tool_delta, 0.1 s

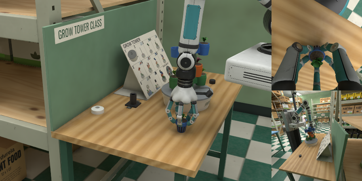R 197 604 1211, 0 100 0, -82 0 -57, 46, tips 0 -29 146, 28 -9 146, 18 26 146, -19 26 146, -29 -10 146. Base. Camera 655, 1 37 93, 100 -2 0

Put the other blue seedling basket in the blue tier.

R498499490500500502484t500518492i478507489m487482490r514481490l522507489 B500500500
